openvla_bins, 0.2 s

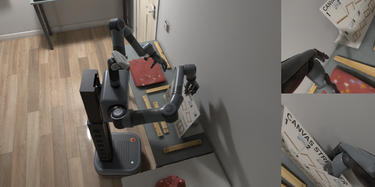R 335 -8 1615, -34 79 51, 85 3 52, 0, tips 17 37 123, 24 51 124, 6 49 124, -13 47 121. L 152 -215 1933, -2 61 79, -97 -19 13, 96, tips 17 13 122, 29 -106 123, 6 -107 125, -18 -107 121. Base. Camera 1575, 2 -61 -79

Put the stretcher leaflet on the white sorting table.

129 142 113 128 128 128 1 128 128 128 128 128 128 128 128 128 128 128 128 128 128 128 128 128 128 255 128 128 128 128 128 128 128 128 128 128 128 128 128 128 128
